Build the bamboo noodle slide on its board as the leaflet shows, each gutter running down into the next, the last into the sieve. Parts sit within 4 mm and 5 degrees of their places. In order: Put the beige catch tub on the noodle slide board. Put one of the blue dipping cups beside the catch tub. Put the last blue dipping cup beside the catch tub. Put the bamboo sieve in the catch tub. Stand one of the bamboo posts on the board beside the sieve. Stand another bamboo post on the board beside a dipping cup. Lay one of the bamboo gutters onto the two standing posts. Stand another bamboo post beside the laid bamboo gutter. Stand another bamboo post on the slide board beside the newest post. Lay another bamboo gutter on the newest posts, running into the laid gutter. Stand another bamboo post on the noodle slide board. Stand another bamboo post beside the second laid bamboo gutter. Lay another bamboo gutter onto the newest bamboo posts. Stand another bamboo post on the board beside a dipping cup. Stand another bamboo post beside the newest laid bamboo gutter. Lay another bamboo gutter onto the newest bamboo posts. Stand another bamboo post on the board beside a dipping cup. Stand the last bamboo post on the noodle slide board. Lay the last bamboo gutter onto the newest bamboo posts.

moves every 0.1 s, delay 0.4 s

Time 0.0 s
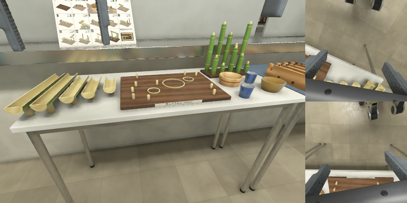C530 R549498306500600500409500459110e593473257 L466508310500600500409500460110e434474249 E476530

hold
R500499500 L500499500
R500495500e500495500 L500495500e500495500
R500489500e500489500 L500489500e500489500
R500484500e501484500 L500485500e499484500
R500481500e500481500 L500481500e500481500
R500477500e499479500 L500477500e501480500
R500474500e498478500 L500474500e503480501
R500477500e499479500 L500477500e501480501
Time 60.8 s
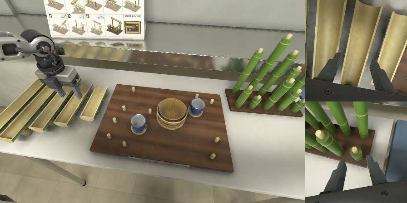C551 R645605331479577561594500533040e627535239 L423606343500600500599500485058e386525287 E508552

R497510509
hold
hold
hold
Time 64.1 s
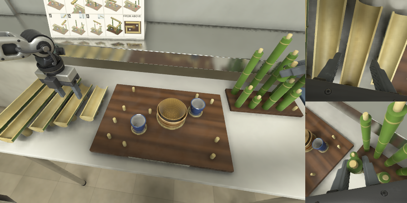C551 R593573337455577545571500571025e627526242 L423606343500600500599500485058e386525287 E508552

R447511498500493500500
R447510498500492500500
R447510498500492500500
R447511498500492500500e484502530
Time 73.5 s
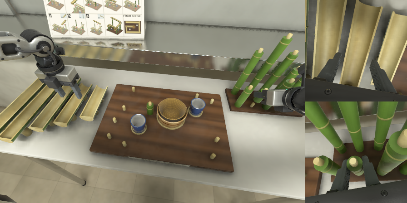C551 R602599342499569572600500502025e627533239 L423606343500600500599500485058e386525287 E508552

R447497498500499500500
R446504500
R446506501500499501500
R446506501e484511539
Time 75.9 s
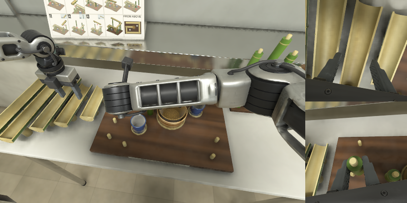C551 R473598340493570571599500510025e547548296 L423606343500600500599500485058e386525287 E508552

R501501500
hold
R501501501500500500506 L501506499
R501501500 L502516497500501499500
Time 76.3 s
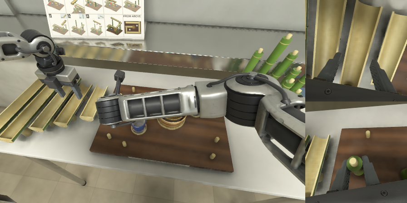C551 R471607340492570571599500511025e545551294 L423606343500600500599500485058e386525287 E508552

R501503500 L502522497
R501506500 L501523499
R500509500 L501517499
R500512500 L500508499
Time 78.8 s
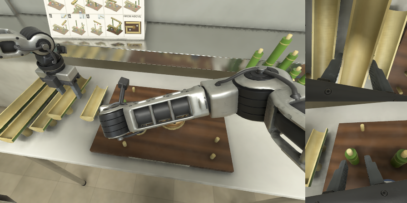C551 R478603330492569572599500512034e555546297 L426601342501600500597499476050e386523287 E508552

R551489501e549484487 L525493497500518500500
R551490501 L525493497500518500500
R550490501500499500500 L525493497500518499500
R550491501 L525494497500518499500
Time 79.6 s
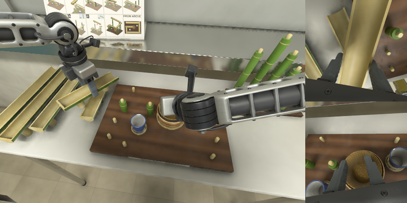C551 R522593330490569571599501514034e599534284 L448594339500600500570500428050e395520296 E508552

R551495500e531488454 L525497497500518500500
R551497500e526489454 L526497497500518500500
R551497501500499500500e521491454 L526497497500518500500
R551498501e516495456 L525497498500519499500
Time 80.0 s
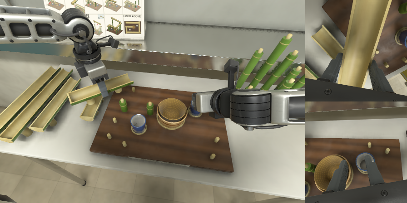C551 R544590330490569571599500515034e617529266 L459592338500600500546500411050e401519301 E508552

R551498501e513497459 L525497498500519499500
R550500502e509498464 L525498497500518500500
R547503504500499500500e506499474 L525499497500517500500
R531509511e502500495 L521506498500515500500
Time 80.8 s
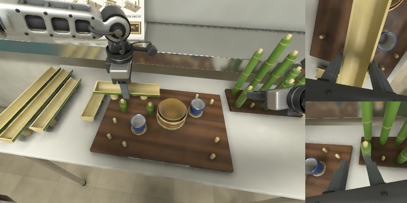C551 R588590331488569571599500516034e628525235 L481590336500600500492500400050e417520310 E508552

hold
R498506507500500500506 L499502500
R497512514500501500500 L499504500
R497515517 L499506500500499500500
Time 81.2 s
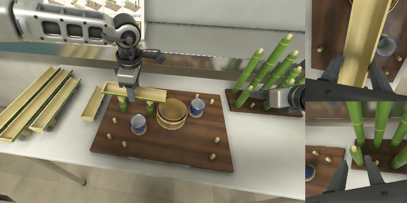C551 R590593335488569571599500517034e628525239 L484594336500600500485500401050e419521311 E508552

R497516517 L499507500
R497514515 L500508499
R498512512 L500508500
R499507507 L500506500
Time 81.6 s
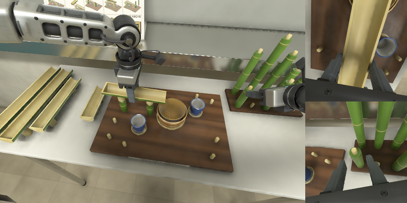C551 R589597339489569571599500516040e627526245 L484595335500600500485500401050e419522311 E508552

R500502502 L500504500
hold
L499502499500500500500
hold
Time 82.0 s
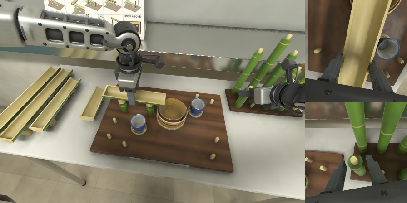C551 R588603345489570571599500516040e624529251 L484599335500600500486500401050e419523311 E508552

hold
R500500500500500500460 L500502500499500500510
hold
hold
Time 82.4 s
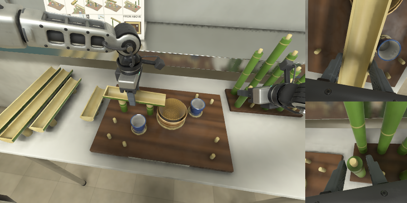C551 R588603345489569571599500516040e624529251 L484599335500600501485501401050e419523311 E508552

hold
R500498500 L500498500
R500495500 L500494500
R500489500 L500488500
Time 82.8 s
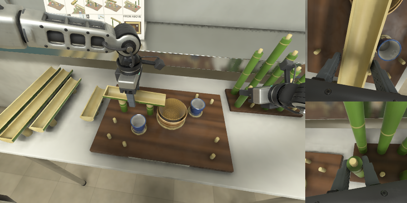C551 R588603345489569571599500516024e624529251 L484599335500600500485500401060e419524311 E508552

R500482500 L500482500
R499473500e502484495 L496478501501503500500e499496499
R498463500500499500500 L488478502500509500500e490488495
R486463498 L481484503500514500500e484487492
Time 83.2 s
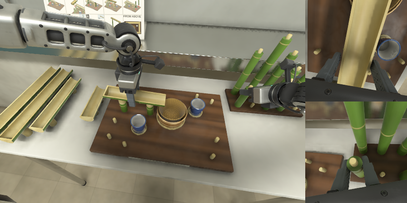C551 R588601345489569571599500516024e625528250 L484598335500600500485500401060e419522311 E508552

R467473495500499500500 L478493504500516500500e484494492
R454484493500499500500 L476500504500518500500
R449490493500498500500 L476500506500518500500
R448492492e489497526 L476500505500518500500
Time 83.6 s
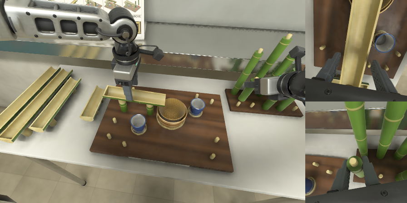C551 R587587345488569571599500516024e625521248 L481589336500600500476500403060e414518309 E508552

R449493491500499500500e485496530 L476500505500518500500
R448493492500499500500e483497532 L476501505500519500500
R448494492e478499535 L476500505500519500500
R448494492500498500500e475498535 L476500505500518500500
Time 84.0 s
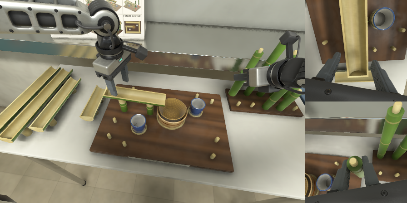C551 R567581342487569571598500518024e622520256 L470588338500600500451500413060e407518305 E508552

R448494491e470497536 L476500505500518501500
R448494491e466497536 L477500504500518501500
R448494491500499501500e461498534 L477501504500518500500
R449495492500498500500e458498531 L476501505500518500500
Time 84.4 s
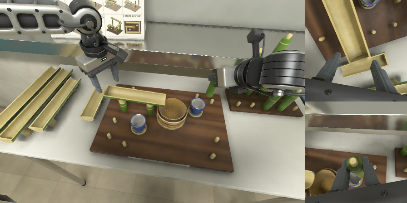C551 R544577339486570570598500520024e613519272 L460587340501600500428501430060e400519300 E508552

R449493492500498500500e455498528 L476500505500518500500
R448493491e454499525 L476500505500518500500
R448494491500499500500e453499521 L476500505500519500500
R448494492500498500500e451499517 L477501505500519500500
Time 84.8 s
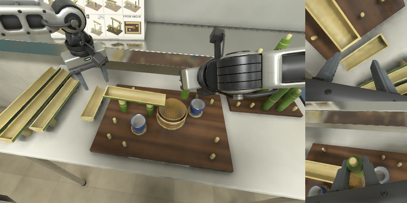C551 R521575335484569570598500522024e596518287 L449588342500600500412500452060e395519296 E508552

R448493492e451498513 L479503504500518500500
R449494491500499501500 L484508503500518501500
R449496491 L489517501500518501500
R450503492500498500500 L495524501500515500500
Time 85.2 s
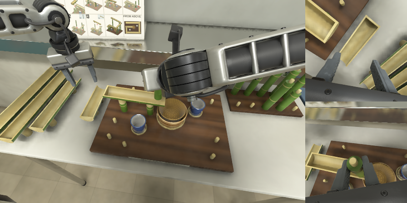C551 R498572331483570570597500524024e575516297 L439587345500600500402500479060e390520292 E508552

R454514492 L498530501500509500500
R466529494500498500500 L500525500
R483543498501498501500e481522498 L500512500e500504501
R496547500501498501500 Le500498501
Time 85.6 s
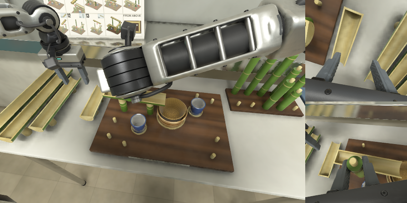C551 R475570328482570569597500525024e553518299 L432593346500600500400500506060e389522291 E508552

R501543500
R501530499
R500514499
hold
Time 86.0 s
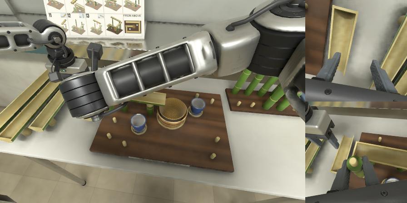C551 R463584326480569569596500527024e542527299 L432601346500600500401500511060e390524292 E508552

hold
hold
R502499501500500500507
R503498501
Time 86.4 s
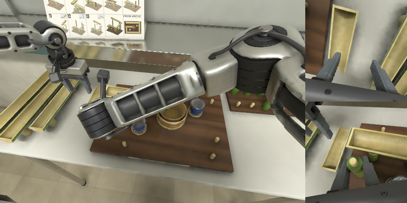C551 R463595326479569569596500528024e541532298 L432601346500600500401500511060e390525292 E508552

R502499500
R501501500
R500505500
R500508500
R500510500
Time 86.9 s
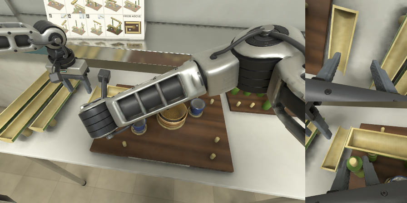C551 R464595326479569569596500528025e542532298 L432601346500600500401500511060e390525292 E508552

R500512500
R500511500500500499500
R500509500
R501505500
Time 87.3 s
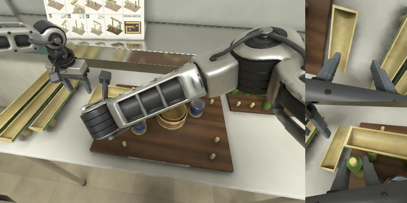C551 R464597326479569569596500528025e542534298 L432601346500600500401500511060e390525292 E508552

R501502500
hold
hold
R501501500500500500515
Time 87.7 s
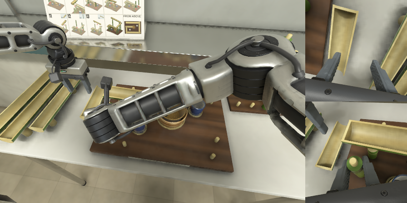C551 R464601326480569569596500528025e541536298 L432601346500600500401500511060e390525292 E508552

hold
hold
hold
R499498499 L510498499
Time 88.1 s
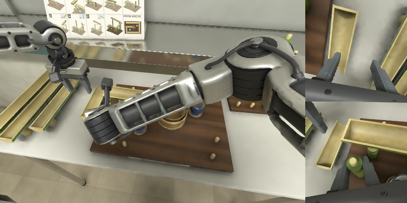C551 R464602326479569569596500528040e541536298 L432601346500600500401500511060e390525292 E508552

R500496497 L526495496
R503492493 L529502496
R505487488 L518516498
R509482483 L507521499
R517475481
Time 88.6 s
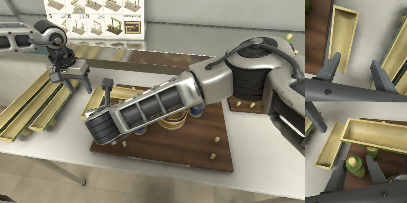C551 R464601325479569569596500528040e541536298 L435601346500600500401500511060e392524294 E508552

R530474487500498500500e529478505
R541478498500497500500 L500499500e500499500
R547481506499497499500 L500500500e500497500
R548483508499496499500
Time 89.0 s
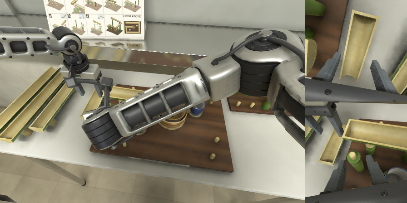C551 R467594319479569569596500529040e546531299 L442607344500600500401500511060e395527296 E508552

R549484508500496500500
R549482508500496500500
R548482508500496500500
R548483508500496500500e557482469
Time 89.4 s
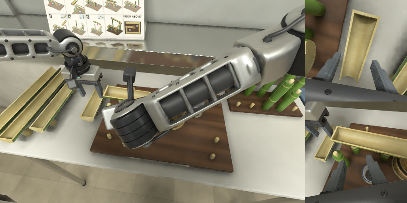C551 R485585318476570568594500533040e567522299 L442607345500600500401500511060e395527296 E508551

R548483507500497500500e552481464
R548483507500497500500e550484458
R549484507500496499500e547489453
R550487507500496499500e542493450
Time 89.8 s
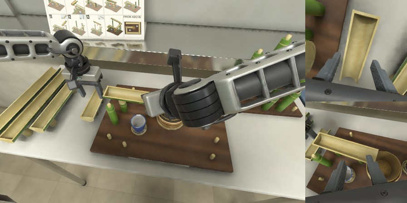C551 R507578322472569566592500539040e593514288 L442607345500600500401500511060e395527296 E508551

R550489507500496500500e536495448
R551492506500496500500e532504447
R551494505500496500500e527515449
R552497505500496500500e521519452
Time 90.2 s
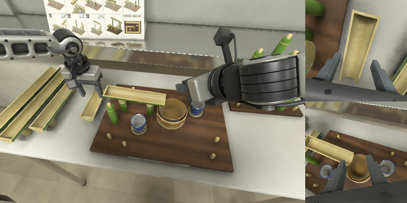C551 R528570325468569565590500544040e614508268 L442606345500600500401500511060e394527296 E508552

R552500505500496499500e515518458
R551503504500496499500
R551506503500496499500
R551508502500495500500
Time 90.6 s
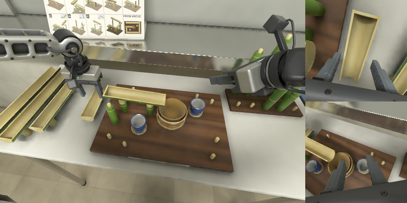C551 R551566327464569563587501550040e626513245 L442607345500600500401500511060e394527296 E508552

R551510502500495500500
R550513501500496499500
R549515501500496499500
R549516500500496499500
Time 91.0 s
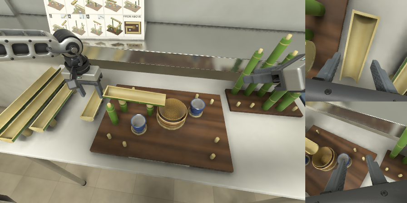C551 R574568328461569561584500554040e629520231 L442607345500600500401500511060e395527296 E508552

R549516500500496500500
R549516500500496500500
R549516501500496499500
R549516501500496499500
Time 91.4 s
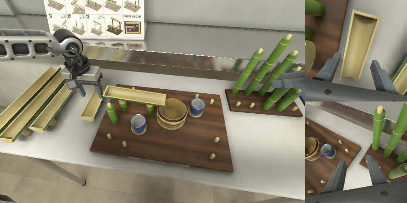C551 R596574329457569558580500560040e629523226 L442607345500600500401500511060e395527296 E508552

R549517501500496500500e497499525
R549519502500496500500e495502532
R536520506500497499500e494507535
R515523511500498499500
